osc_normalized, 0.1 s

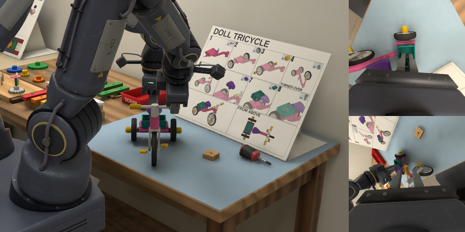R 409 -159 173, 45 46 -77, -54 -55 -64, 30. L 495 -5 78, 0 0 -100, 81 59 0, 8. Base. Camera -520 -1000 618, 69 63 -36, 68 -73 3

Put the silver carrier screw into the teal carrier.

[0.018, 0.016, -0.030, 0.000, 0.000, 0.000, 0.46, 0.001, -0.002, -0.001, 0.000, 0.000, 0.000, 1.00, 0.000, 0.000, 0.000]
